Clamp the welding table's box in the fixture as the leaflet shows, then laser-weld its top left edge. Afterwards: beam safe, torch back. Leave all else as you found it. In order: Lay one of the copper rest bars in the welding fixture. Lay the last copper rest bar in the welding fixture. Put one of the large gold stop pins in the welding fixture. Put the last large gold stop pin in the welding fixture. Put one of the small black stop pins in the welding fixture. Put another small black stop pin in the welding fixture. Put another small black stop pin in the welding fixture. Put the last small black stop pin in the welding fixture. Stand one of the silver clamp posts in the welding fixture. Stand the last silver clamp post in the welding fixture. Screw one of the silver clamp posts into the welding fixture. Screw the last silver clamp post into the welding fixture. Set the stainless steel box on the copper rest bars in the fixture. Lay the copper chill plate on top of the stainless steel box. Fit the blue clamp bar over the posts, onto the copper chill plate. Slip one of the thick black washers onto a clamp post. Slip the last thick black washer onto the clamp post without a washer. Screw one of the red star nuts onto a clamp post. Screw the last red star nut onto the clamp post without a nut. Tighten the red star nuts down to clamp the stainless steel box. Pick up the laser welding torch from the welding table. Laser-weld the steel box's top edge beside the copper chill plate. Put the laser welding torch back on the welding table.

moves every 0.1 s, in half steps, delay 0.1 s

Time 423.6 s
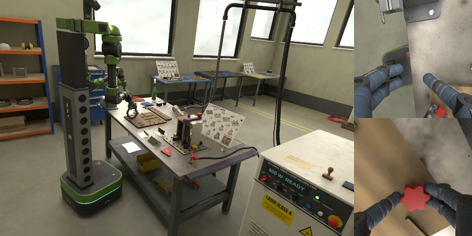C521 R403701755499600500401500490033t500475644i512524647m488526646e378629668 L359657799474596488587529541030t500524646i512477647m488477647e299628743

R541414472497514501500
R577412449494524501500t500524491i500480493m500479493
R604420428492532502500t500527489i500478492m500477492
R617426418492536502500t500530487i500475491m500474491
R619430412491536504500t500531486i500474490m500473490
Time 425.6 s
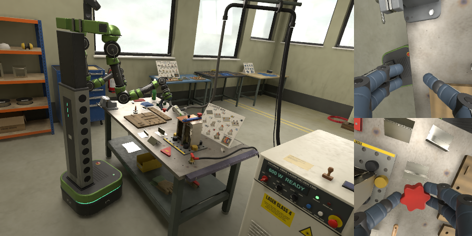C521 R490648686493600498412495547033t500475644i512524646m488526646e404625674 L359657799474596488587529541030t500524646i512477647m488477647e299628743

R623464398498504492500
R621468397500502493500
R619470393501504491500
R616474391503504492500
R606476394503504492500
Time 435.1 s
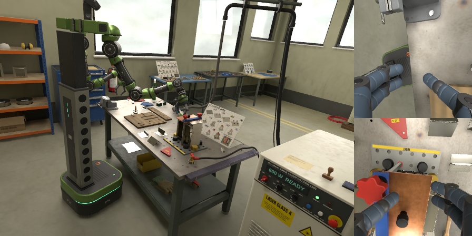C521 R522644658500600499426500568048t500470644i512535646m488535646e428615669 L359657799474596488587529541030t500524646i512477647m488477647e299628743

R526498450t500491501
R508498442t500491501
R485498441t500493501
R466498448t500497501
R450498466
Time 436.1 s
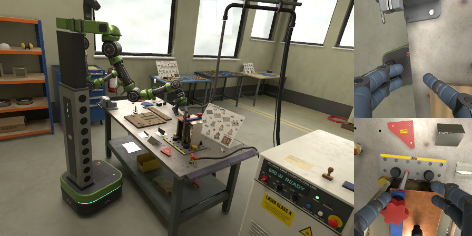C521 R516644647500600499427500568059t500459646i512535646m488535646e421618665 L359657798474596488587529541030t500524646i512477647m488477647e299628743

R511498559t500507499
R534498554t500504500
R552500535
R556502516t500496501
R542500500t500494501
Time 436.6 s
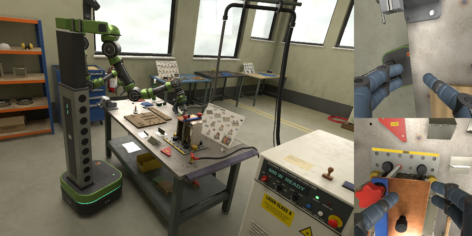C521 R520644657500600499427500568048t500470644i512535646m488535646e426616669 L359657799474596487587529541030t500524646i512477647m488477647e299628743

Rt500492501
Rt500492501
Rt500492501
Rt500493501
Rt500493501
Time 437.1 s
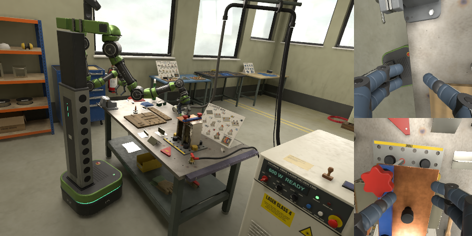C521 R524644658500600500426500567053t500465645i512535646m488535646e428614669 L359657799474596488587529541030t500524646i512477647m488477647e299628743

hold
hold
R511498479500498500500
R521498463500496500500t500496500
R520498446500494500500
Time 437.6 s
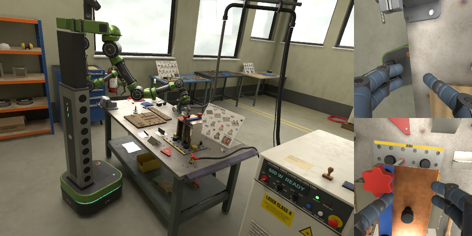C521 R525644657500600500425500566056t500462646i512535646m488535646e430614668 L359657799474596488587529541030t500524646i512477647m488477647e299628743

R505498439500494500500t500497499
R483498440500494500500
R465498450500494500500t500501499
R449498468498494499500t500503500
R443498490498494499500t500504500
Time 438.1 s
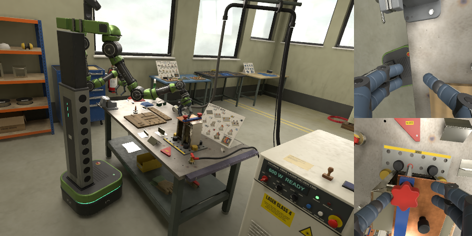C521 R524645645499600500422500563059t500459645i512535646m488535646e427615663 L359657798474596488587529541030t500524646i512477647m488477647e299628743

R445498513500494500500
R452498531500492500500t500506500
R469498546500492500500t500507500
R488500556500492500500t500507500
R514498556502492501500t500506500
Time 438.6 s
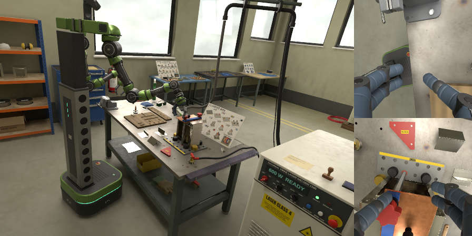C521 R514645648500600499420500560055t500463645i512535646m488535646e419619665 L359657798474596488587529541030t500524646i512477647m488477647e299628743

R537500551502490501500
R552502530502490501500t500497500
R557502507500490500500t500494500
R553500479t500492501
R542498460t500491501
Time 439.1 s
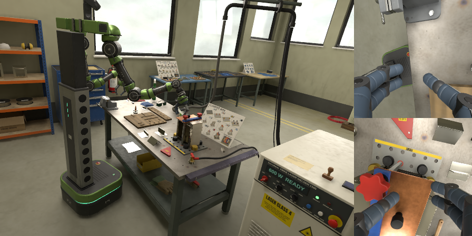C521 R522645657499600499416500554048t500470644i512535646m488535646e426616667 L359657799474596488587529541030t500524646i512477647m488477647e299628743

R523498444t500491501
R503498438t500491501
R479498440
R463498451
R467496470t500501500
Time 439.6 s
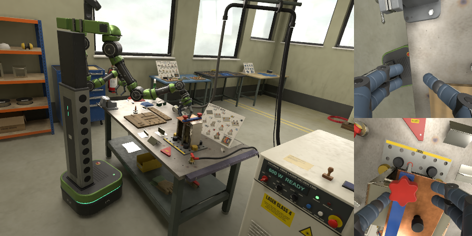C521 R525645646499600499416500553059t500459646i512535646m488535646e427615663 L360657798474596488587529541030t500524646i512477647m488477647e299628743

R481496488t500504499
hold
Rt500504499
Rt500504500
Rt500504500
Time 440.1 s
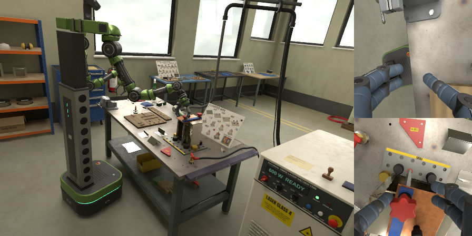C521 R522645643500600499416500554057t500461645i512535646m488535646e425616662 L359657799474596488587529541030t500524646i512477647m488477647e299628743

R497486501i500498500m500498500
R501466503500502500500t500510498i500492499m500492499
R514458504500512500500t500518497i500486498m500487498
R537468509501526498500t500520495i500486497m500487497
R541498509500532500500t500496501i500506501m500506501
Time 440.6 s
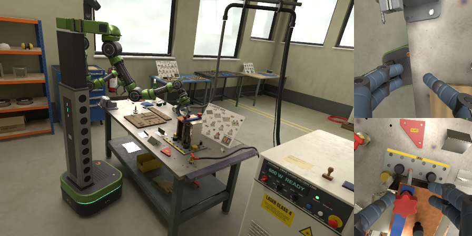C521 R523641643500600499418500557036t500473644i512525645m488526645e429614663 L359657798474596488587529541030t500524646i512477647m488477647e299628743

R532526506500524500500m500510502
R513534501t500488503
R501524498
hold
hold
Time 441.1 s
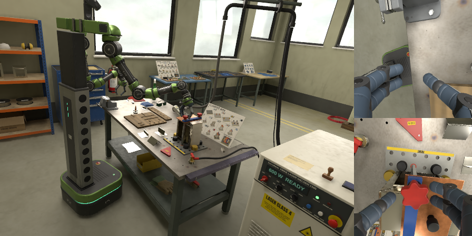C521 R528645644499600500426500567051t500465645i512533647m488533646e432612663 L359657798474596488587529541030t500524646i512477647m488477647e299628743

hold
hold
Rt500504500i500496500m500496500
R497498501500502500500t500505500i500495500m500495500
Rt500505500i500495500
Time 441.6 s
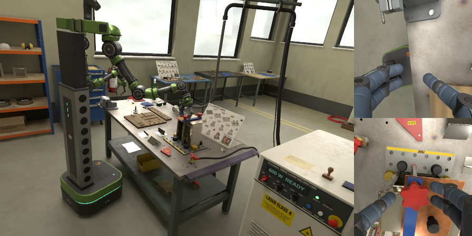C521 R528645644499600500426500567048t500467646i512532647m488532646e432612663 L359657799474596488587529541030t500524646i512477647m488477647e299628743

R496498500500504500500t500505500i500495500m500495500
R497498498501510498500t500505500i500495500m500495500
R497498498501520498500t500505500i500501500m500501500
R497498498500538500500t500505500i500501500m500501500
R497498498500556500500t500501500i500499500m500499500
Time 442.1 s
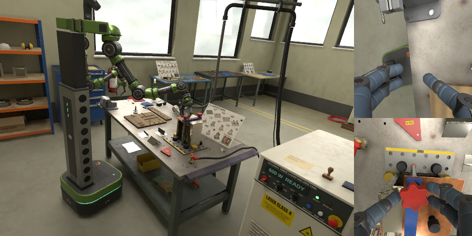C521 R528645644500600500431500573038t500474646i512529647m488530647e433611664 L359657799474596488587529541030t500524646i512477647m488477647e299628743

R497498498498570499500t500511496i500489497m500488497
R496498500498574499500t500521491i500481494m500479494
R496496500498576499500t500520492i500483495m500482495
R494494499500576500500t500522491i500482495m500481495
R494494499500576500500t500525490i500479494m500479494
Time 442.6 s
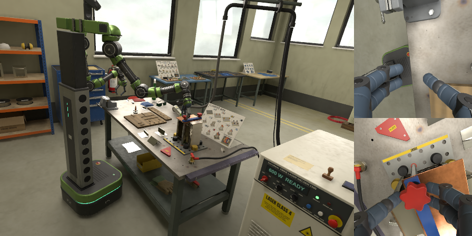C521 R528645644500600500474500597033t500476645i512526646m488527646e439606665 L359657799474596488587529541030t500524646i512477647m488477647e299628743

R493494500500576500500t500528487i500477492m500477492
R494494501499576502500t500530485i500474491m500474491
R494494501499572502500
R494494501499552502500
hold
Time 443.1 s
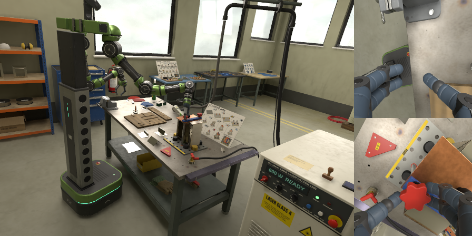C521 R528645644500600500527500596032t500477644i512526646m488526646e447599665 L359657798474596488587529541030t500524646i512477647m488477647e299628743

hold
hold
hold
R497494501500472500500t500516494i500487496m500487496
R497494501500440500500t500499500i500499500m500499500
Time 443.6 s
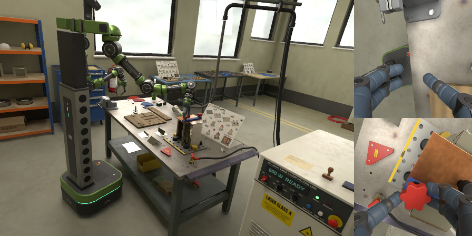C521 R528645644499600500534500594032t500477644i512526646m488526646e447599665 L359657798474596488587529541030t500524646i512477647m488477647e299628743

R497494501500416500500t500499500i500501500m500501500
R496496502498408499500t500498500i500502500m500503500
R496498500498406499500t500497500i500503500m500504500
R498498499498404499500t500493500i500506500m500506500
R498498499500406500500t500491500m500505500
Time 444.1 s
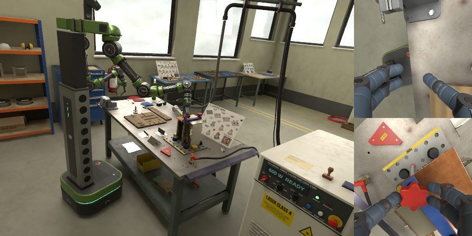C521 R528645645499600500475500597041t500472645i512530646m488530646e438607665 L359657799474596488587529541030t500524646i512477647m488477647e299628743

R500498500500406500500t500493501i500503500
R500498500501406498500t500497501
R500498500501412498500
R498498499501436498500
hold
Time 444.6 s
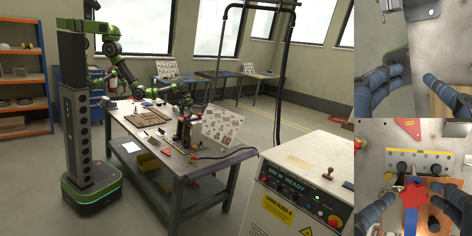C521 R528645645499600500420499560052t500465646i512534646m488534646e431612663 L359657799474596488587529541030t500524646i512477647m488477647e299628743

hold
hold
hold
Rt500504500i500496500m500496500
R496496500500502500500t500505500i500495500m500495500
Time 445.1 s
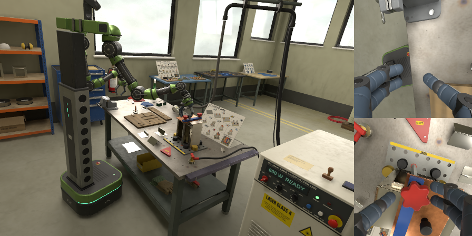C521 R529645645500600500415500553052t500465646i512534646m488534646e431613663 L359657799474596488587529541030t500524646i512477647m488477647e299628743

R496496500500504500500t500505500
Rt500505500i500495500m500495500
R496498500500510500500t500505500i500495500m500495500
R497498498500520500500t500505500i500500501m500501500
R497498498500538500500t500505500i500501500m500501500
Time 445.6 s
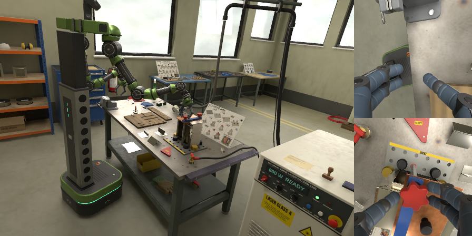C521 R528645645499600500417500556039t500473646i512528647m488529647e431612663 L359657799474596488587529541030t500524646i512477647m488477647e299628743

R498498499498556499500t500501500i500499500m500499500
R496498500498568499500t500512496i500489497m500488497
R496498500498574499500t500523491i500480495m500480495
R494496499500576500500t500529486i500477492m500477493
R494496499500576500500t500531485i500475491m500477493
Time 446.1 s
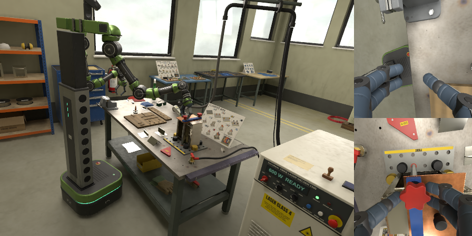C521 R528645644500600500447500585033t500476645i512526646m488526646e436609665 L359657799474596488587529541030t500524646i512477647m488477647e299628743

R492496497500578500500t500531484i500474490m500477492
R491496499498578499500t500531485
R493496500498578499500
R493494500499572502500
R493494500499552502500
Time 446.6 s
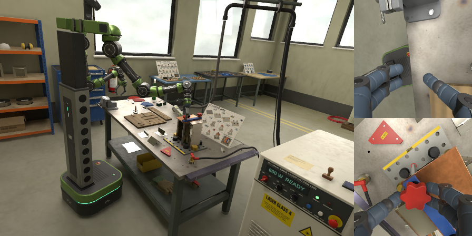C521 R528645644500600500500500600032t500477644i512526646m488526646e443603665 L359657798474596488587529541030t500524646i512477647m488477647e299628743

hold
R494494501500512500500
hold
hold
hold
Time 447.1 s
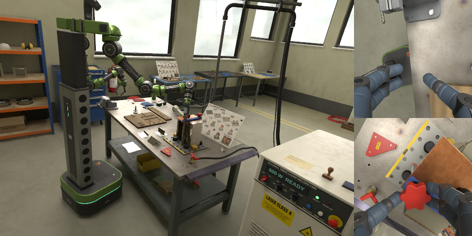C521 R528645644500600500517500599032t500477644i512526646m488526646e445601665 L359657798474596488587529541030t500524646i512477647m488477647e299628743

R494494501500476500500t500516494i500486496m500488497
R496494502500452500500t500499500i500499500m500499500
R496496502500430500500t500499500i500501500m500501500
R494496501500422500500t500498500i500502500m500503500
R496496500500420500500t500497500i500503500m500504500
